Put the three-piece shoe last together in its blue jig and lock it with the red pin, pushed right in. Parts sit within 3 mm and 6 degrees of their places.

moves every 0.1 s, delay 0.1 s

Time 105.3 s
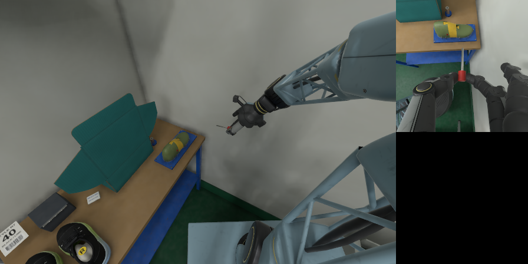C545 R541623380458586528556500583010t500482675i530594676m500515677r470597676e550503263

hold
hold
hold
hold
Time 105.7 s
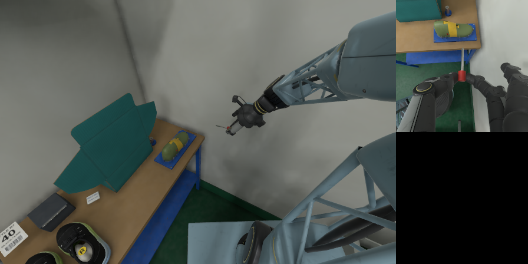C545 R541623379458586528556500583010t500482675i530594676m500515677r470597676e550503263

hold
R491512501501499501500 B500500500
R480525502501499502500
R468541504502498503500
R461549505503497504500
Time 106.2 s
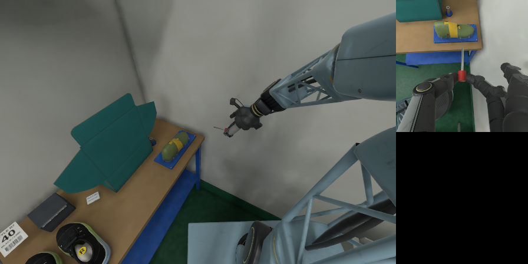C545 R536629380457586528555500584010t500482675i530595676m500515677r470597676e553503269

R457554505504496505500
R457554505504496506500
R460552505504497506500
R463549504503497505500
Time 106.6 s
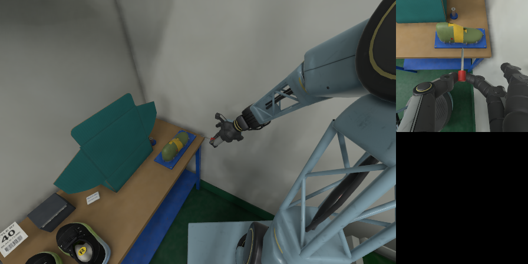C545 R518651382449581529550500587010t500482675i530595676m500515677r470597676e560507291

R466545504503498505500
R467542503503498505500
R468541504503498504500
R467541504503497504500
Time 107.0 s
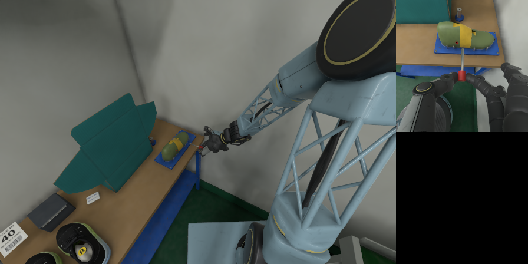C545 R504669384443576530547500588010t500482675i530595676m500515677r470597676e566516315

R467542505502498504500
R471537504502498503500
R478528503502499502500
R487516501
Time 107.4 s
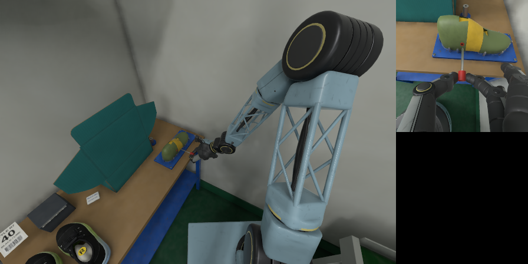C545 R492685385438573530544500590010t500482675i530595676m500515677r470597676e562527335

R495506501501500501500
hold
hold
hold
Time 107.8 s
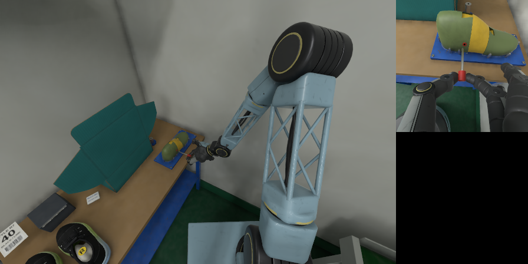C545 R489687385437572530544500590010t500482675i530595676m500515677r470597676e561529337

hold
R499500500
R497500502499501498500
R496499503498502497500
R495498504498503497500
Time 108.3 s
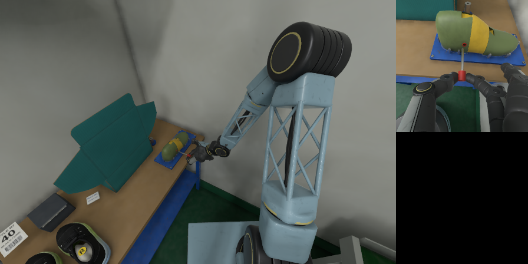C545 R488687386439574530545500590010t500482675i530595676m500515677r470597676e560528336

R496498504
R495499504
R494500503
R494500502
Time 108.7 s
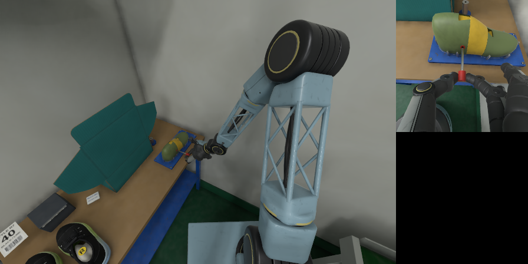C545 R486687388441575531546500589010t500482675i530595676m500515677r470597676e557528336

R495500502
R495500503
R495500503
R495499503
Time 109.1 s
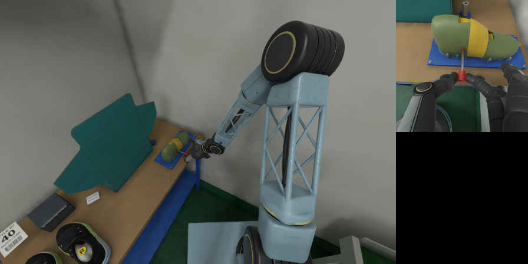C545 R484687388441575531546500589010t500482675i530595676m500515677r470597676e556528337

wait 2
R498500501
hold
R497500501
R494500503e501502503
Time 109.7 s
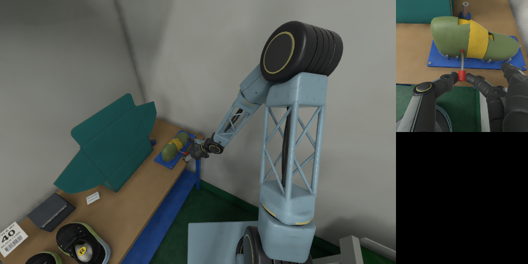C545 R484687389441575531546500589010t500482675i530595676m500516677r470597676e556529337

R490500506
R485500509
R481500510
R479500510
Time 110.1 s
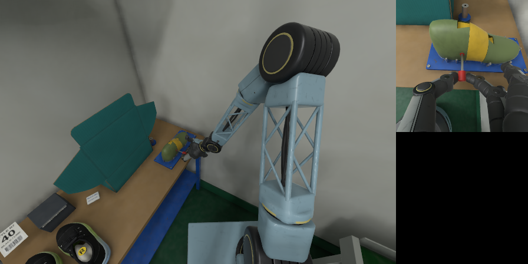C545 R480687391441575531546500589010t500482675i530595676m500516677r470597676e554530339

R480500510500500500500
R481500509
R483499508
R487499506
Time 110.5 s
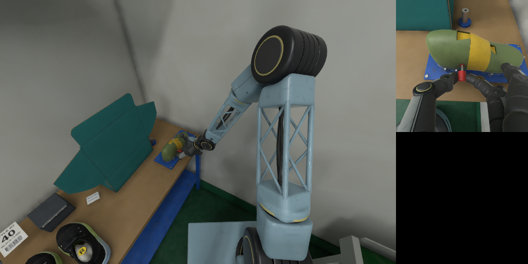C545 R473687394441575530546501589010t500482675i530595676m500516677r470597676e551531340

R491499505
hold
hold
Rt500518492m500472487r500499500
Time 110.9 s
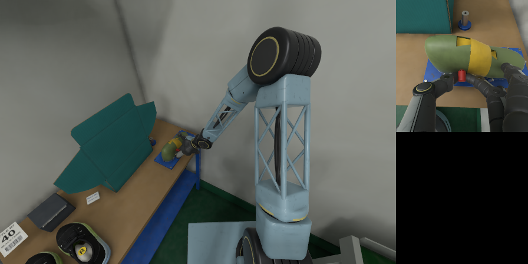C545 R471687395441575530546500589010t500482675i530595676m500515677r470597676e550532341

hold
hold
R495500503r500499500
R494500503
R493500504
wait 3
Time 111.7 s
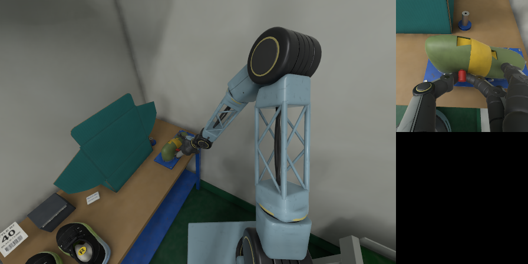C545 R471687396441575530546500589010t500482674i530595676m500516677r470595676e550532341

R496501502
R499501501t500513495m500478491
R500501500t500504498m500492497
Rt500499500m500499500
Rm500501500
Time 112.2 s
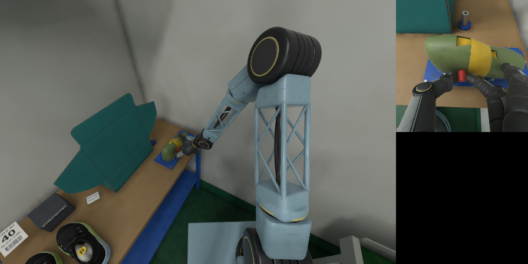C545 R471687395441575530546500589012t500481675i530595676m500517677r470595676e550532341

hold
Rt500499500m500501500
Rt500497500m500502500
Rt500492500i500510495m500508500r500510495
Rt500486501i500517491m500514500r500519489
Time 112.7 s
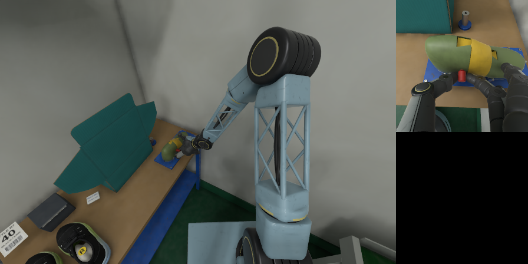C545 R471687395441575530546500589016t500479675i530595676m500518677r470595676e550532341

Rt500481501i500517491m500519500r500520488
Rt500486501i500516489m500520500r500518488
Rt500493500i500514490m500518500r500512491
Rt500499500i500511491m500513501r500508494
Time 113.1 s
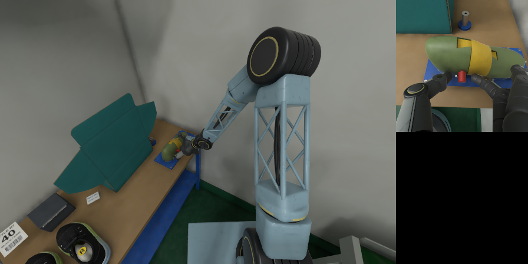C545 R471687395441575531546500589050t500462676i530615664m500536677r470618662e550531341

Rr500504496
R500500501m500505501r500502498
Rm500502501
R500499501i500501499m500500502r500505496
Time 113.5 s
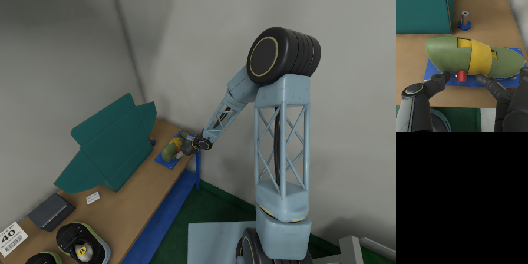C545 R471687395441575531547500588057t500462676i530624658m500543677r470622660e550531341

R502496499m500498502r500505496
R504490498m500497501e512495494
R508480496m500495500r500502498e520489486
R512471494m500495499e524483476
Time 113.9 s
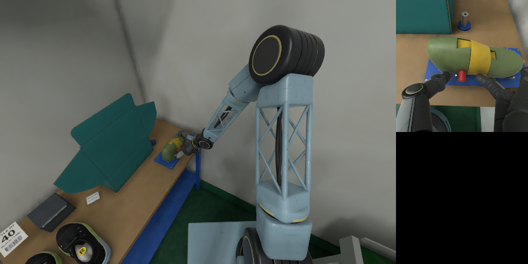C545 R472684395441575531546500589055t500462676i530624657m500541679r470624657e554529337

R515463492m500496499e519476464
R516459491m500497500e514473457
R515462493e508476459
R512470494
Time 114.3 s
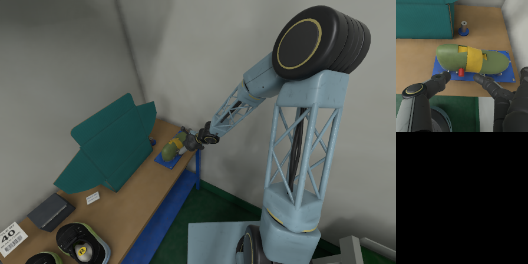C545 R478669392441575531547500589051t500462676i530625657m500536678r470625657e559519321

R507482496
R504490498
R502496499
hold
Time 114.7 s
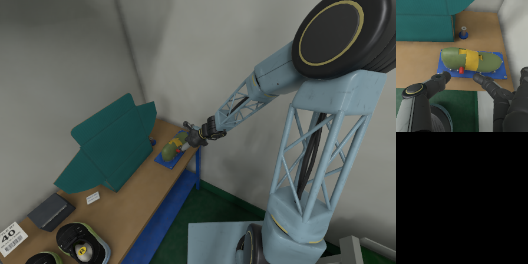C545 R481662390441575531546500589050t500462676i530625657m500536678r470625657e560516315

hold
hold
hold
hold
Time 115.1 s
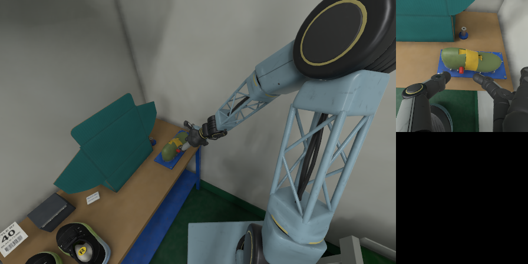C545 R481662390441575531546500589050t500462676i530625657m500536678r470625657e560516315

hold
hold
hold
hold
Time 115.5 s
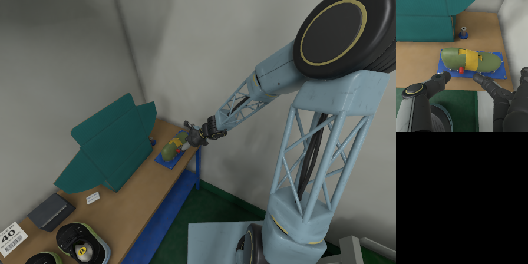C545 R481662390441575531546500589050t500462676i530625657m500536678r470625657e560516315

done
